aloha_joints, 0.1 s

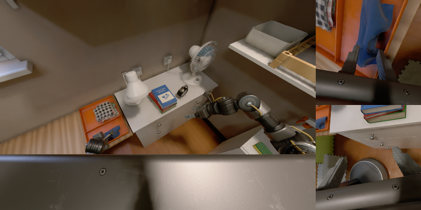R joints 22 47 -30 118 -69 -17 84, 433 -210 249, 23 60 -76, 69 -65 -30, 90. L joints -19 39 -38 118 42 -68 -47, 312 372 93, 43 26 -87, -74 -45 -50, 34. Torso joints 943. Base. Head 0 58. Camera 119 0 844, 53 0 -85, 0 -100 0
[-0.338, 0.686, -0.671, 2.054, 0.727, -1.183, -0.819, 0.31, 0.381, 0.827, -0.520, 2.057, -1.209, -0.293, 1.471, 0.82, 0.943, 0.000, 0.000, 0.000, 0.000, 1.014]

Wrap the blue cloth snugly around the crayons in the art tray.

[-0.344, 0.678, -0.605, 2.010, 0.567, -1.160, -0.711, 0.31, 0.380, 0.827, -0.520, 2.057, -1.208, -0.293, 1.471, 0.82, 0.943, 0.000, 0.000, 0.000, 0.000, 1.013]
